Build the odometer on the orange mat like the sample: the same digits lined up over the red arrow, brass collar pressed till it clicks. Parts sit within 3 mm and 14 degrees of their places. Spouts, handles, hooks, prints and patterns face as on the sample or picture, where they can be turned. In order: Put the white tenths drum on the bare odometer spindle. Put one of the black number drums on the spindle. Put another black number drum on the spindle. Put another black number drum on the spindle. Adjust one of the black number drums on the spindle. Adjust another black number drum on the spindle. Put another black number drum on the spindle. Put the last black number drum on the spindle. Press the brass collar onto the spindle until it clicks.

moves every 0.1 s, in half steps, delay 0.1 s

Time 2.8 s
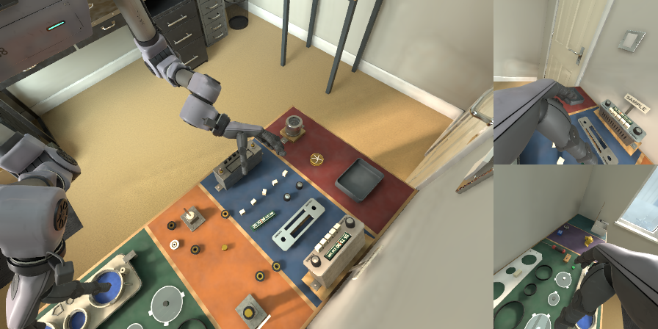C560 R414620247519596481429500430096t515488623i526605624m505606625r484606622l460602603e372621320 L499646336539557428412501453096t515512623i526395624m505394625r484394622l460398603e416631429

hold
B500503500
B502510500
B504520500
B506531500
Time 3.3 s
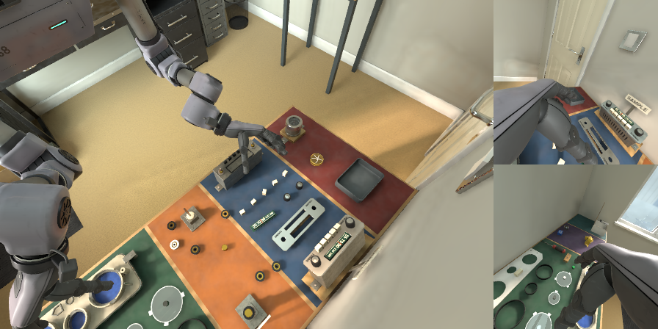C560 R416620248519596481429500430096t515488623i526605624m505606625r484606622l460602603e373621321 L501646338539558428412501453096t515512623i526395624m505394625r484394622l460398603e417631430

B507541500
B508549499
B510555499
B511561499
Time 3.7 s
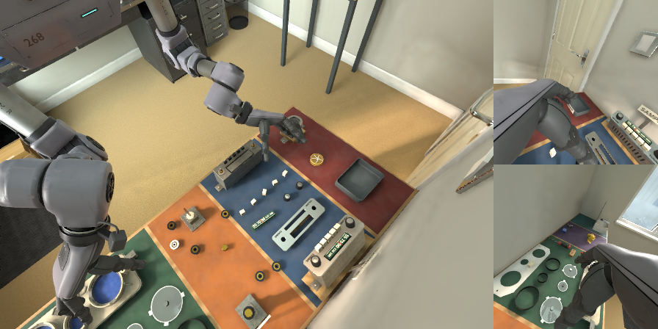C560 R431620259519596481429500430096t515488623i526605624m505606625r484606622l460602603e387621330 L517646348539557428412501453096t515512623i526395624m505394625r484394622l460398603e431631439

B512565500
B512567500
B512568500
B512566499
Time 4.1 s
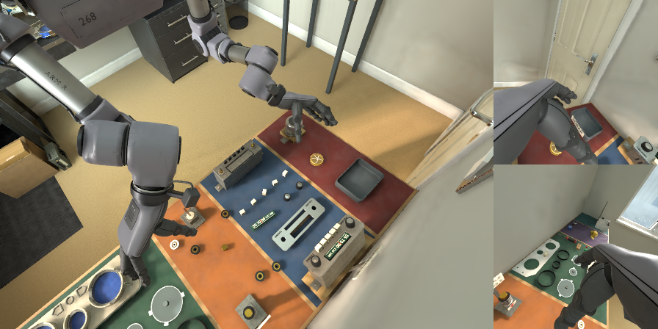C560 R455620274519596481429500430096t515488623i526605624m505606625r484606622l460602603e411621345 L541646363539557428412501453096t515512623i526395624m505394625r484394622l460398603e455631454

B511564499
B511561499
B510554500
B508546500
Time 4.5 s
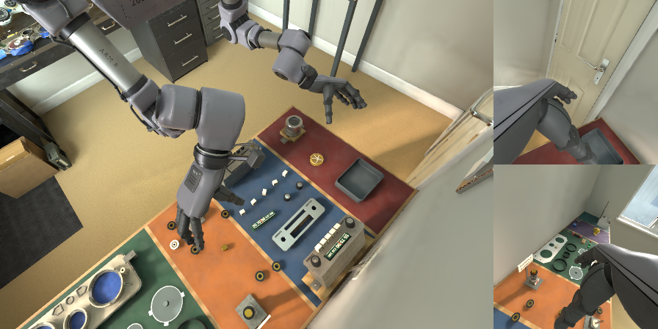C560 R478620289519596481429500430096t515488623i526605624m505606625r484606622l460602603e434621360 L564646378538558428411501454096t515512623i526395624m505394625r484394622l460398603e479631469

B506537500
B505529500
B504519500
B502508500
